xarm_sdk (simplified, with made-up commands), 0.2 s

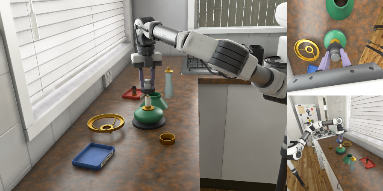R 737 -6 172, 0 0 -100, -94 -34 0, 31. Base. Camera 573 1006 513, 16 -92 -36, -99 -16 -4
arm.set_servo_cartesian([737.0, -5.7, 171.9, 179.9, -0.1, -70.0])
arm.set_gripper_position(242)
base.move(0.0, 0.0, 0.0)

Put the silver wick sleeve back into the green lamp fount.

arm.set_servo_cartesian([737.2, -5.2, 167.1, 179.7, -0.3, -70.0])
arm.set_gripper_position(165)
base.move(0.0, 0.1, 0.0)
